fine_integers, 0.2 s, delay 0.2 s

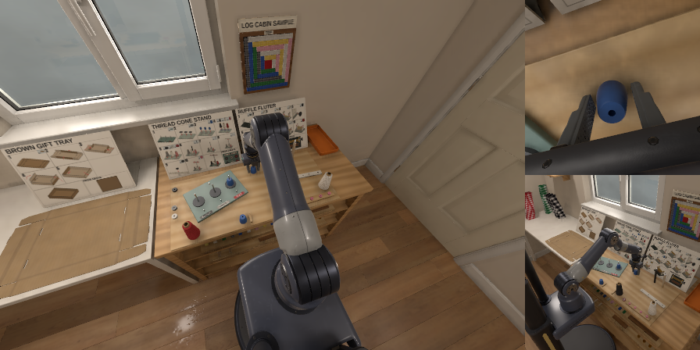R 647 -19 777, 1 0 -100, 0 -100 0, 45. Base. Camera 14 130 1533, 60 -19 -78, -31 -95 0
64650,-1894,77686,31410,20,212,4530,0,0,0

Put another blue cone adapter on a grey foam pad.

64625,-1895,77623,31399,25,252,2581,-21,0,0
